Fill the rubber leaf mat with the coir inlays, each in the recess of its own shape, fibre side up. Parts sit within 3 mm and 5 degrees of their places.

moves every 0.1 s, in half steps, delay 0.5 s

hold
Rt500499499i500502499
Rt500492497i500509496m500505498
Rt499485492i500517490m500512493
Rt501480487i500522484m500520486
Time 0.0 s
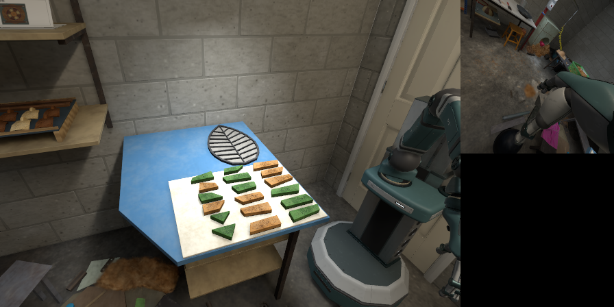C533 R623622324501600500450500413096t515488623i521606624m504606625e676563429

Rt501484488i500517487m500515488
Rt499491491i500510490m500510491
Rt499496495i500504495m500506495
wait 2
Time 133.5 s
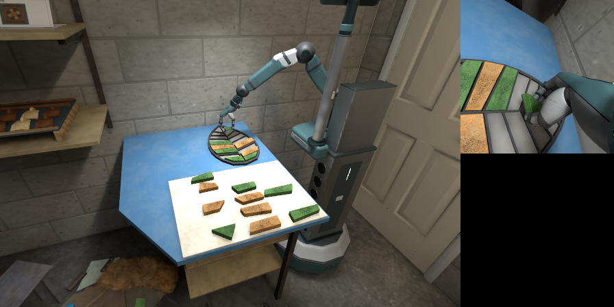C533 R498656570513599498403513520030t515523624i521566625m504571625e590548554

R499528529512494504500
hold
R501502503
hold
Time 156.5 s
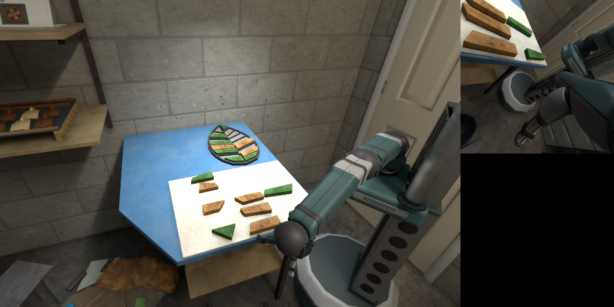C533 R556662356511599492561500579096t515487622i521603625m504607625e602599395

R447502597500522500500t499498498
R453504599500522500500t500499499
R458504600500522500500
R462502600502524501500
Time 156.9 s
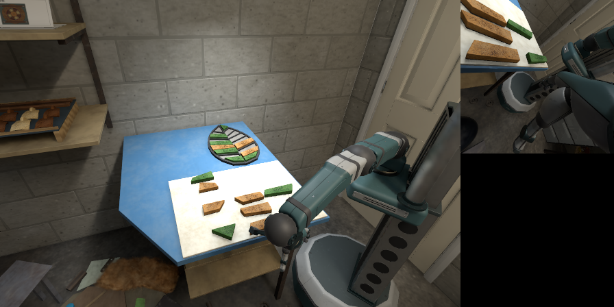C533 R550662365510599491567500574096t515474616i521618617m504620617e597597402

R466504601502524501500
R473504598500522500500
R479502590500518500500
R485502570500516500500
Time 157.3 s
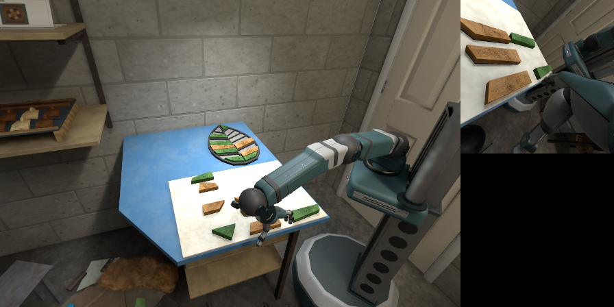C533 R538663386509599489578500563096t515471614i521621614m504622616e591594414

R491502548502512501500
R497500522
hold
R501500498
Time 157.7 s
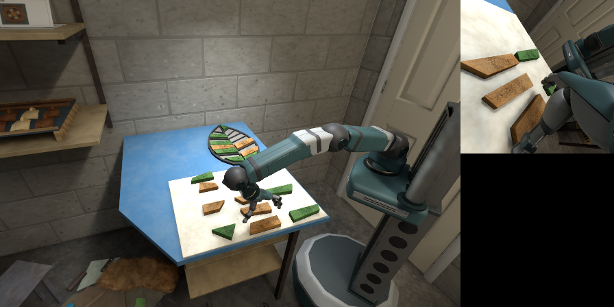C533 R531664407507599488587500549096t515471614i521621614m504622616e586590426

hold
hold
hold
R499508497t500500499i500501499m500501499
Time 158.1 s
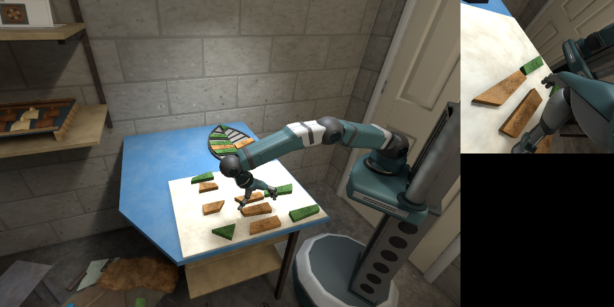C533 R530664417506599488590500543096t515471614i521621614m504622616e586589430

R499516497500498500500
R499524497
R498528499
R500524500
R500518500
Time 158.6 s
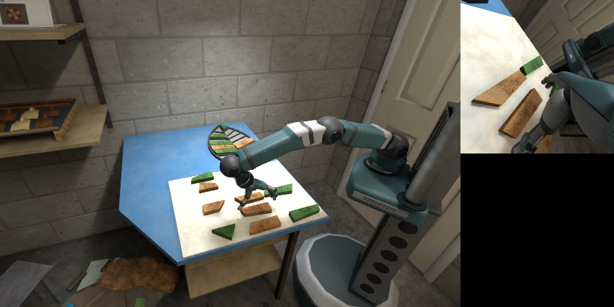C533 R530664416506599488590500543096t515471614i521621614m504622615e586590430

hold
hold
R501500503t501503502i500495504m500494504
Rt501512507i500489508m500488508
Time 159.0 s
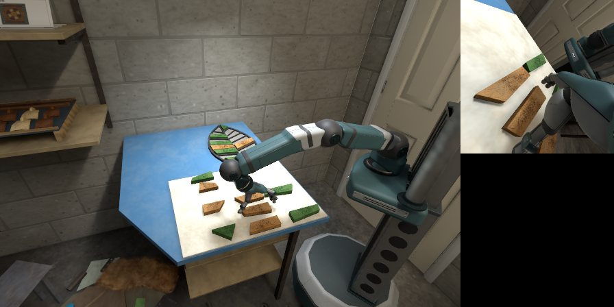C533 R529669416506599488590500544096t514472613i521622613m504623615e585592429

R500500500i500488508m500488508
Ri500487508m500488507
Rt500500501i500497501m500501499
Rt500496497i499495502m500502498
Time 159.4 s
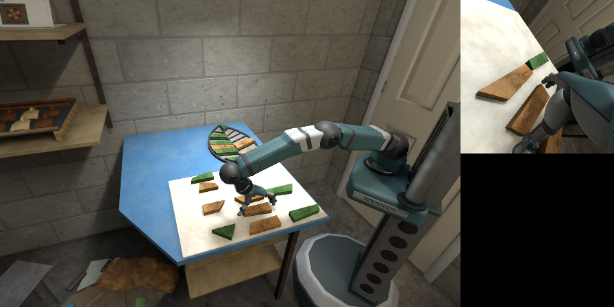C533 R529671416506599488590500544096t514472613i521622613m504623615e585593429

Rt500501499i499493502m500501498
Rt500504500
R499500502499500502500i500491503m500496501
Rt501506502i500491504m500496502
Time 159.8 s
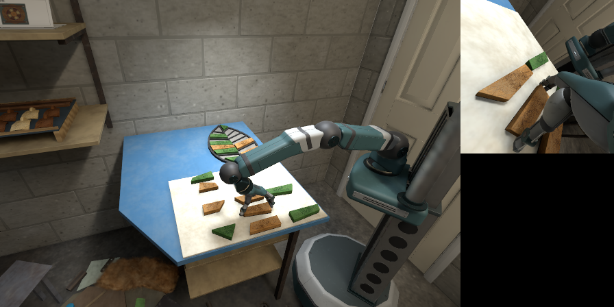C533 R530671416506599488590500543096t515480619i522615620m504610624e585593429

Rt500505502i500490504
hold
Rm500498501
R499498502
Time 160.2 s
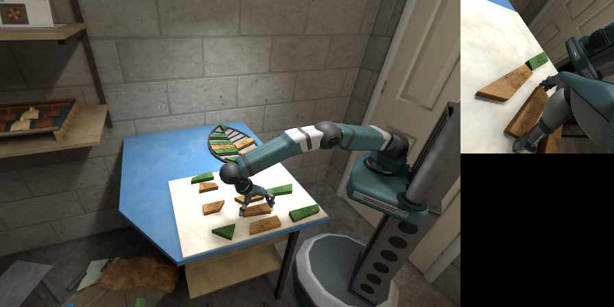C533 R530671416506599488590500544096t515480618i521612620m504611622e585593429

R499480502
R498460499497496501500
R497446483487482505500
R495446465476466510500
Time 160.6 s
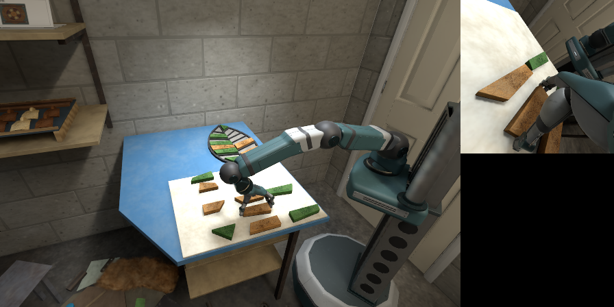C533 R529671416506599488590500544096t515480618i521613621m504609623e585593429

R494454449466450513500
R494464442463440515500
R498468440461434517500
R501470440464432517500
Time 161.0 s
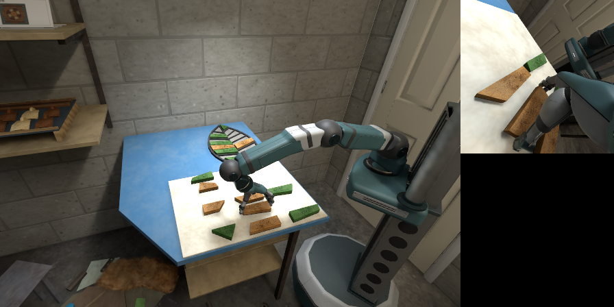C533 R529666415506599486589501546096t515480618i521612621m504608624e586589429

R504474442466430518500
R506480443467428519500
R509482445472428519500
R513484446475428519500
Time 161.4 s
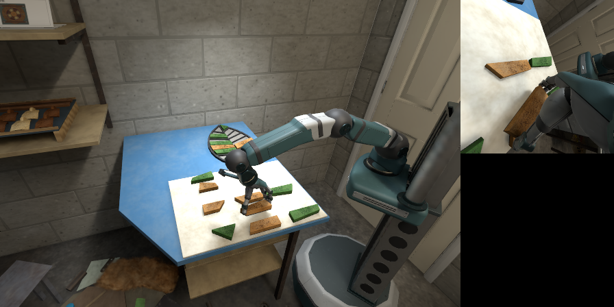C533 R528657403506593464565524572096t515480618i521612621m504608624e592577426

R514488449478428521500
R515492450480426522500
R519496452482426522500
R521500456486426524500
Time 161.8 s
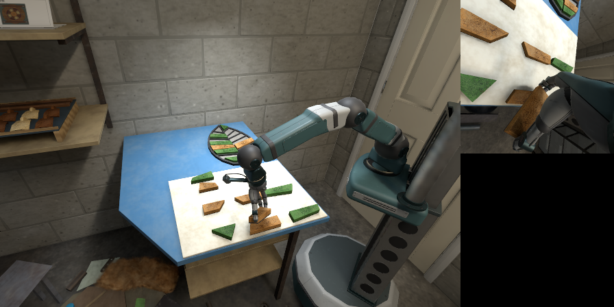C533 R529651390518584448519549585096t515480618i521612621m504608624e599567424

R521504459487426525500
R523506460491426528500
R523510460492426529500
R522512464497428529500
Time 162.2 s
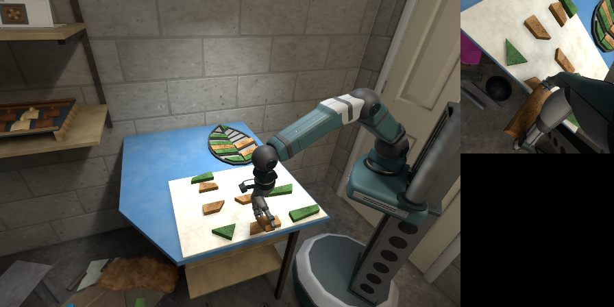C533 R533649379533579449467560573096t515480618i521612621m504608624e605560422

R523514467498428530500
R524516468500428534500
R526518469502430536500
R525520474505432535500
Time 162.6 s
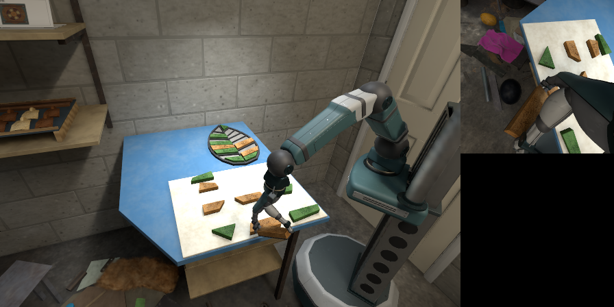C533 R538650371542583464425554538096t515480618i521612621m504608624e611555421

R523520474507432539500
R523522474509432540500
R523520477510436541500
R521518480510444538500t498505502i500489504m501499500
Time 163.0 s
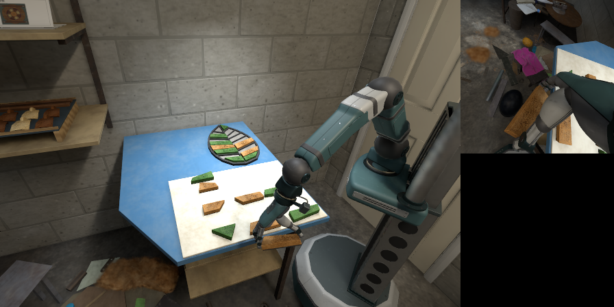C533 R542654365535592484406534491096t515480618i521612621m504608624e616552420

R516512487508458530500
R513508492506474519500
R506504495503486509500
R504502498502494504500t501505501
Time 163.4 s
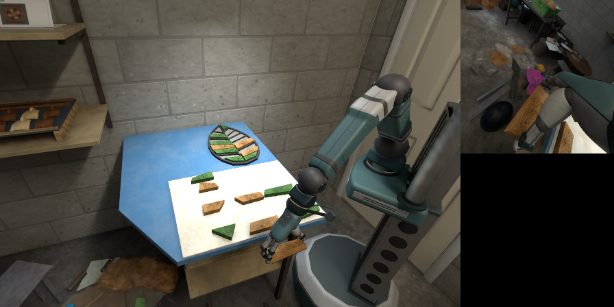C533 R546659360511599502416511447096t515480618i521612621m504608624e620550418

hold
hold
R500500500500500500500
hold
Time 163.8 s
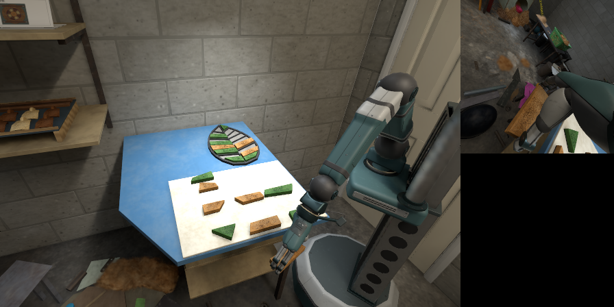C533 R548661358490599508432499427096t514480619i522612621m505608624e621549418

hold
B500500493
B500500481
B500500466
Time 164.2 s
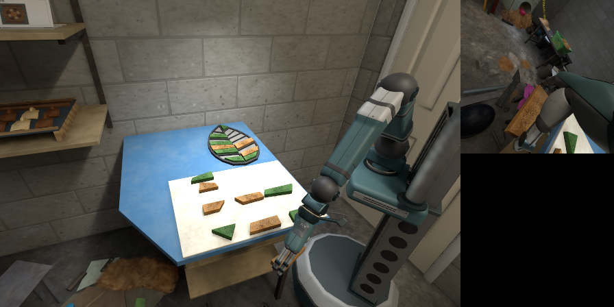C533 R548662358489599508433499426096t515481619i522612621m505608624e621549417

R499498502 B500500453
R499498502 B500500441
B500500433
R501500503 B500500426
B500500423
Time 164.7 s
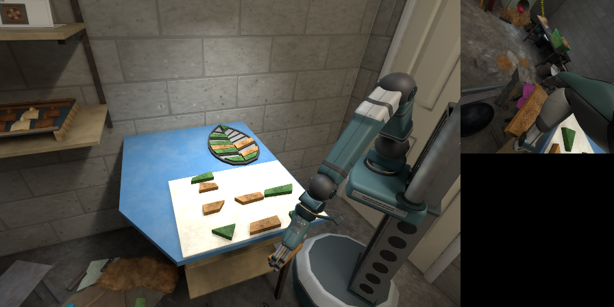C533 R544662364490599509430499429096t515481619i522612621m505608624e620549420

B500500422
B500500424
B500500429
Rt501504501i499490503m499499500 B500500436
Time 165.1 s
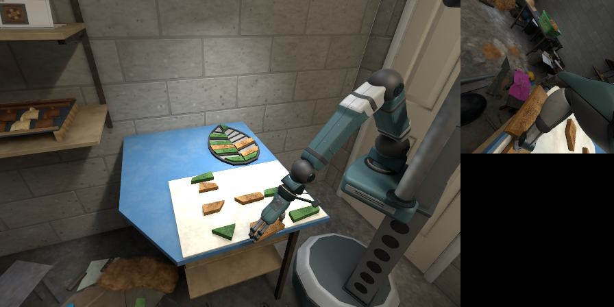C533 R532661391492599511417499444096t515481619i522612621m505608624e617549431

B500500446
B500500457
R500500500 B500500470
R499500497 B500500485
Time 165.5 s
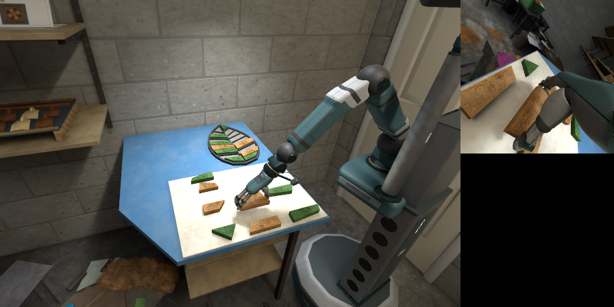C533 R524661424494599512407499463096t515481619i522612621m505608624e616549444

B502500496
B508500501
B517500501
B526500500
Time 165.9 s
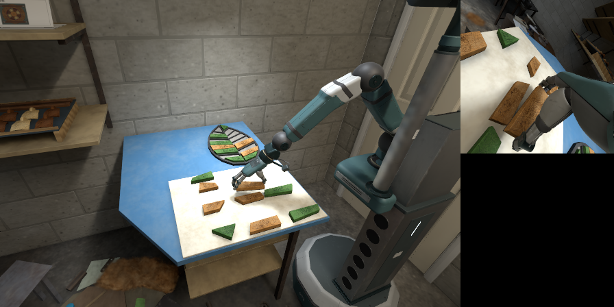C533 R523661444496599513403499476096t516480618i521612621m504608623e617549452

Rt499505502i499490504 B535500500
B542500500
B549500500
B555500500
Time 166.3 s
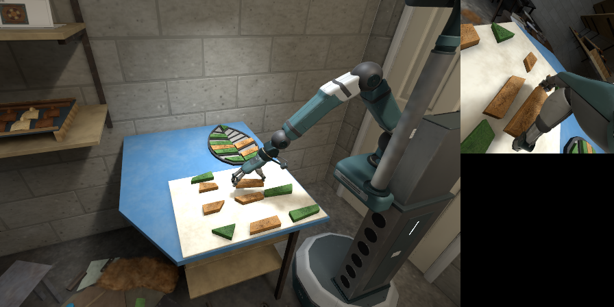C533 R522661447496599513403499476096t516480618i521612621m504608623e616549456

Rt498504501i500489504 B561500500
B566500500
B569500500
B571500500
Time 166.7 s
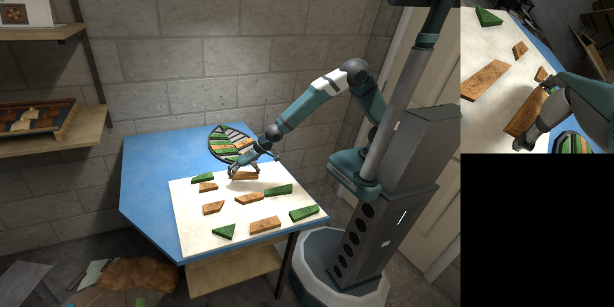C533 R517661464496599513403499476096t516480619i521612621m504608623e611549472

B573500500
B573500499
B573500499
R501498498 B571500500
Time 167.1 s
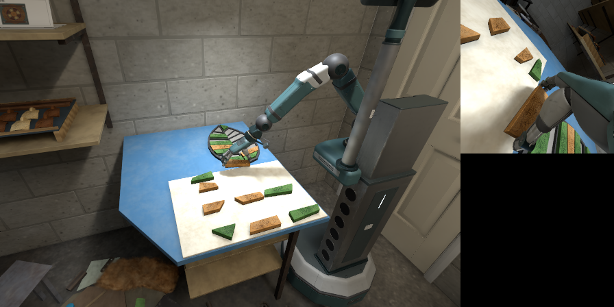C533 R509662489496599513403499476096t515480619i521612621m504608623e602549497

B568500500
B565500500
B560500500
Rt501505501m501499500 B554500500
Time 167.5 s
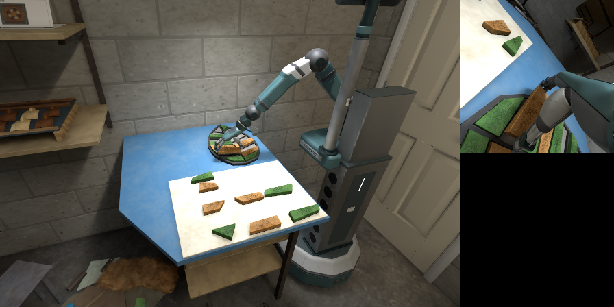C533 R499662519496599513403499477096t514480619i521612621m504608623e593549527

B548500500
B541500500
B533500500
B525500500
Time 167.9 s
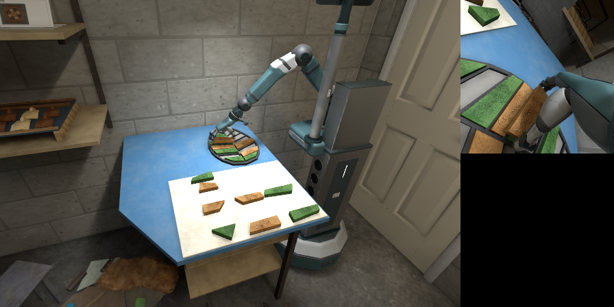C533 R490661545496599513403499477096t514480619i521612621m504608623e584549553

B516500500
B508500500
hold
hold
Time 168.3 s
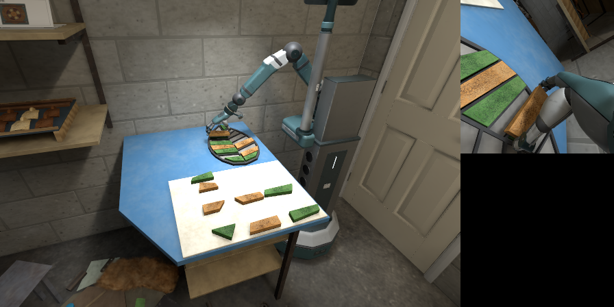C533 R485661562496599513403499477096t516480618i522612621m504608623e579549569

hold
hold
R505500486497500501500
R509500472
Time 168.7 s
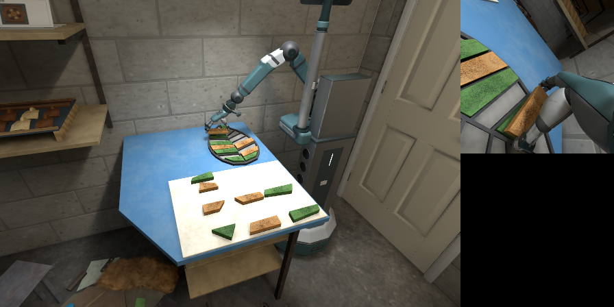C533 R484661566496599513403499477096t516480618i522612621m504608623e577549574

R513504460494498501500
R514510459494500501500
R513516468494500501500
R507520483
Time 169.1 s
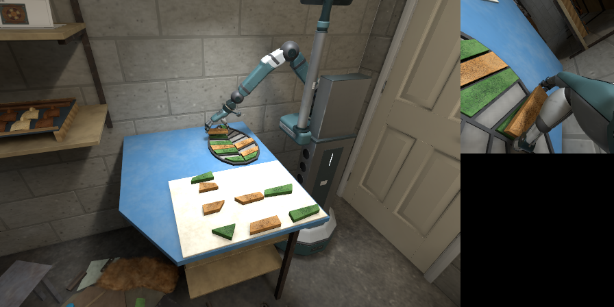C533 R484661565496599512403499477096t516480618i522612621m504608623e578549573

R503514492
hold
hold
hold
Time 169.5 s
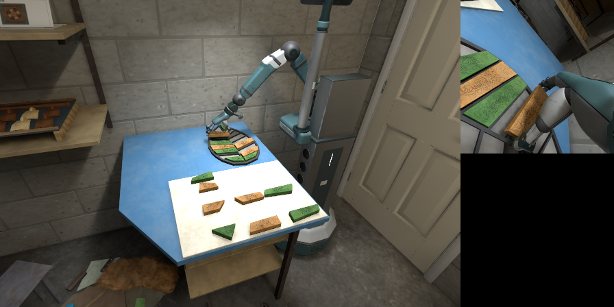C533 R486663557495600509403497476096t516480618i522612621m504608623e578549571

hold
R500508500
R502516501501500498500
R502520501
R500518500
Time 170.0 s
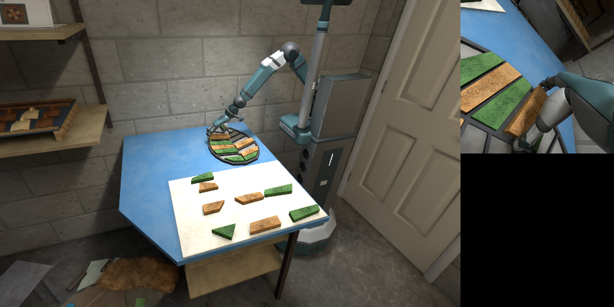C533 R487665556495600508403497476096t516480618i522612621m504608623e577550570

R500518500
R500514500t503503502i500492503m500499500
R500508500t499501501i500497501m500499500
Rt497499499i500501499m500501499
Rt504497498i500503498m500504498
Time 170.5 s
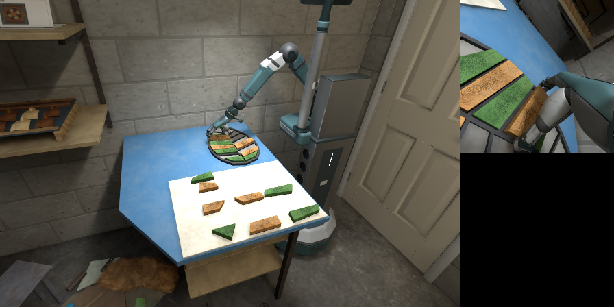C533 R487668556496600508403498476096t516480618i522612621m504608623e575551570

Rt501496497i500504497m500505497
Rt500497498
Rt498499499i500505496m500505497
Rt499501501i499503498m500505498
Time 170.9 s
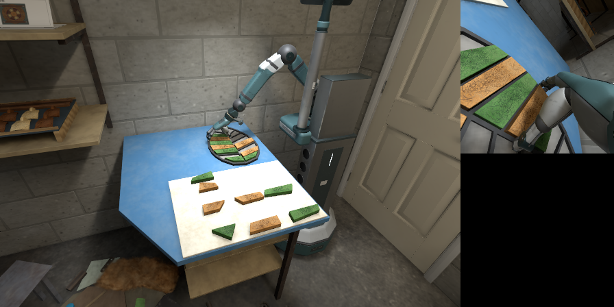C533 R487671556496600508403498476096t516479619i522613621m504608623e574553570

R502498501i499501499
R500484500
R500468500i500499501
R501462498
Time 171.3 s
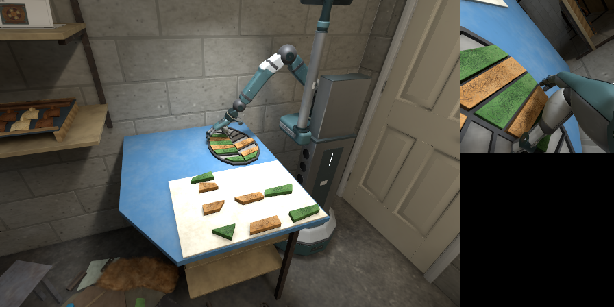C533 R487671556496600508403498476096t516476616i522616618m504613621e574553570

R503468499
R500482500i500499500
hold
hold
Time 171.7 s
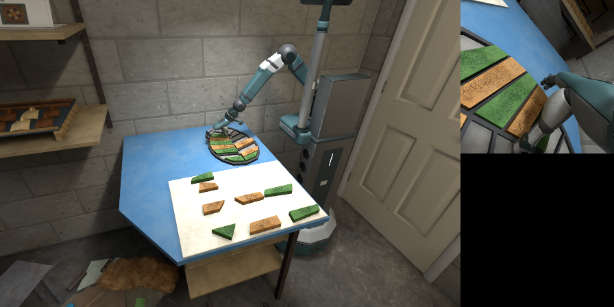C533 R487669556496600508403498476096t515477617i521618616m504617619e576551570

hold
B498500500
B493500500
B485500500
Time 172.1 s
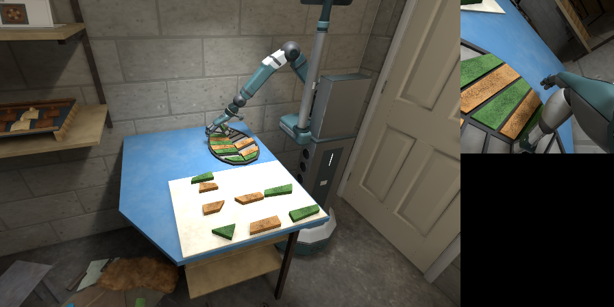C533 R487663556496600508403498476096t515476617i521617617m504618619e578549570

R501498498 B476500500
B468500501
B460500501
B454500501
B447500500
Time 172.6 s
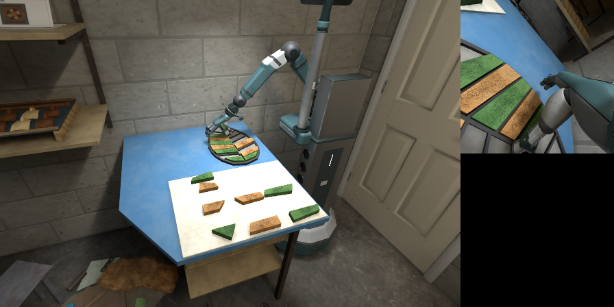C533 R487664555496600508403498476096t515476617i521617617m504618619e579549568

B442500501
B437500501
B433500501
B429500501
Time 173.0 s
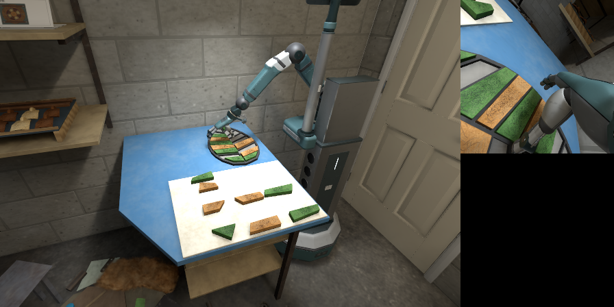C533 R492663541496600508403498476096t515476617i521617617m504618619e584549552

B427500501
B426500501
B426500501
B427500501
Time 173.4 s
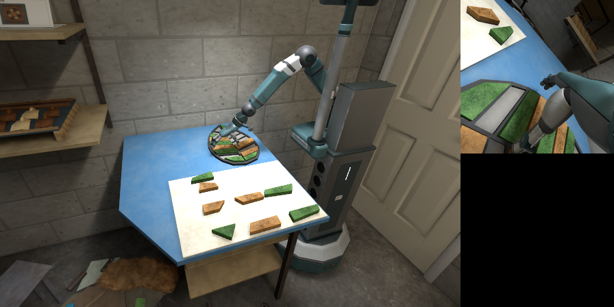C533 R500663517496600508403498476096t515476617i521617617m504618619e592549528

B429500501
B431500501
B434500501
B439500501
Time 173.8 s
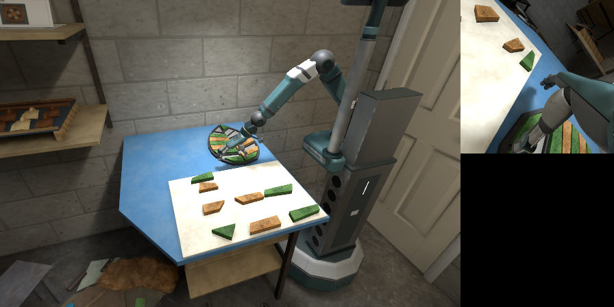C533 R509663487496600508403498475096t515476617i521617617m504618619e602549498

B444500500
B450500500
B457500500
B464500501
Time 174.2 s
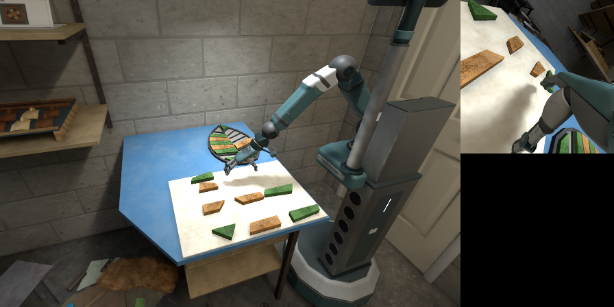C533 R519663459496600508403498475096t515476617i521617617m504618619e611549471

B471500501
B479500500
B488500500
hold
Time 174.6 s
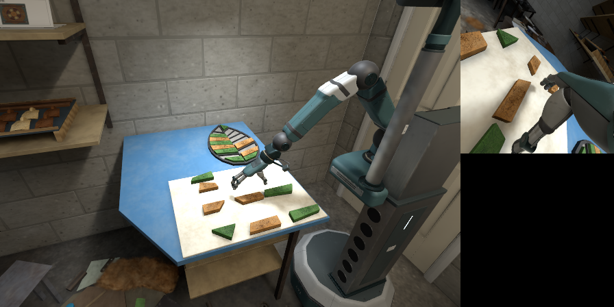C533 R526663437496600508403498475096t515476617i521617617m504618619e618549450

hold
R482498497498502499500i500499501m500498502 B500500500
R461498493496506499500t500510506i500489507m500488507
R439498487493510500500t500512506m500488506
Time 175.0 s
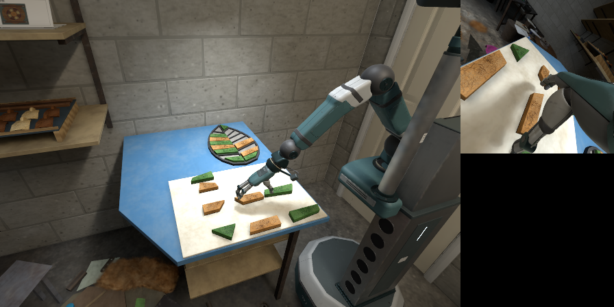C533 R530663426496600508403498475096t515476617i521617617m504618619e621549441

R424496486491512499500i500486506m500487504
R413494486490514498500t500507503i500493503m500495501
R407494484488516499500m500494500
R404496484487516498500i500496501
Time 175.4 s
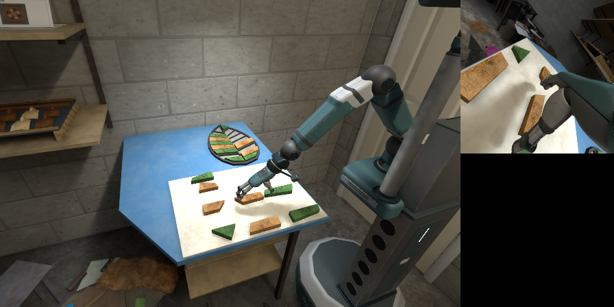C533 R527663426496600508403498476096t515477617i521617618m504616620e619551441

R405496483487518498500t500502500
R411496484486518500500t500503501i500498500
R423496485487518501500t500507501i500499500m500498500
R444496490490514500500t500503500m499500500
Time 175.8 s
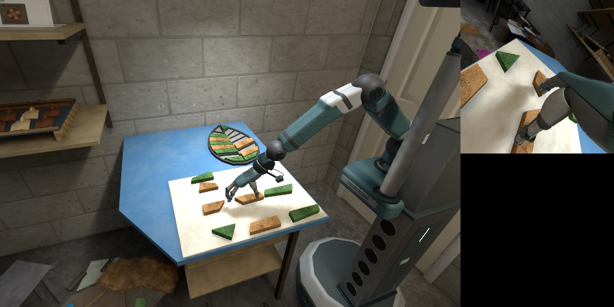C533 R511662422498600501401499485096t515489623i521603625m504603625e610560439

R463498494493510500500t500501500
R480498498
R491498499499502502500
hold
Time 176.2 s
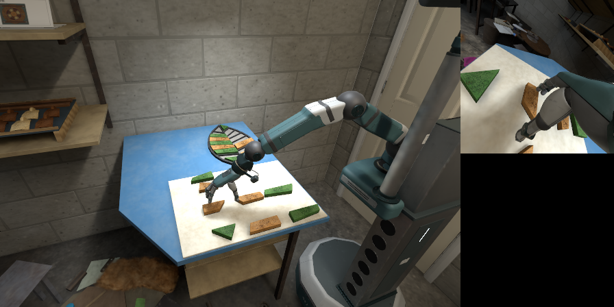C533 R492662418500600491400500498092t515492624i521599626m505599625e600575438

R500500500
hold
R500500500
R500500500i500501500
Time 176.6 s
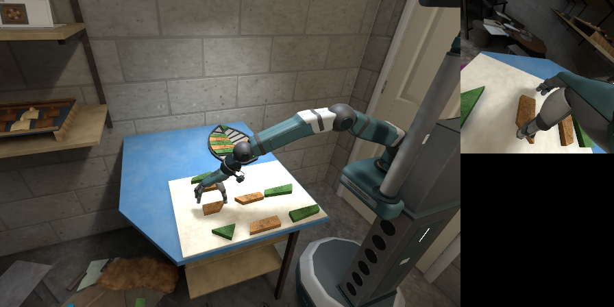C533 R485661417500599487400500504089t515495625i521599626m504599625e597581438

R501510498
R501520498
R501528498
R501530498
R500528500
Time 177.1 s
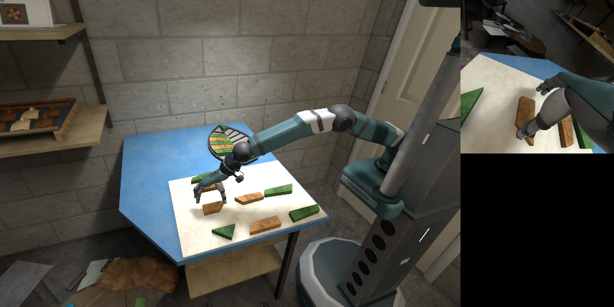C533 R485661417499599487400500504090t515494625i521599626m504599625e597581438

R500522500
R500510500
hold
hold
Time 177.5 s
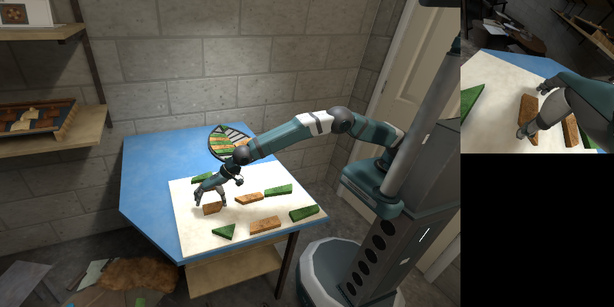C533 R485667417499599487400500504090t515494625i521600626m504599625e596584438

Rt500511500i500489500m501487501
hold
Rt500510499i500491499m500488500
Rt500501499i500492499m500498499
